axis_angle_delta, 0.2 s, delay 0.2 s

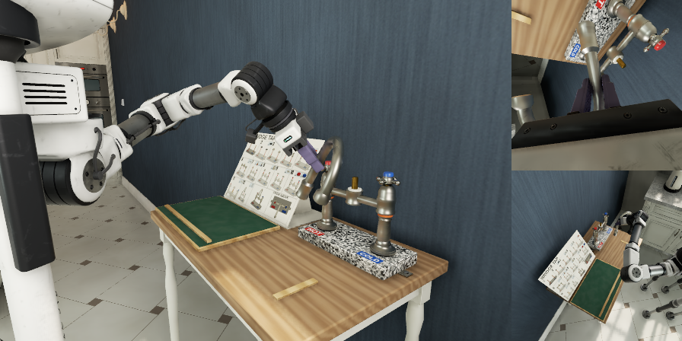R 614 -316 249, 52 -41 -75, 83 44 33, 19. Base. Camera -14 -577 372, 81 55 -20, 56 -83 -1

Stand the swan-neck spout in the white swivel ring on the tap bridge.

position: 1.5 -0.4 1.8; rotation: -0.20 0.14 -0.97 18.8; gripper: 0.0
base: 0.0 0.0 0.0
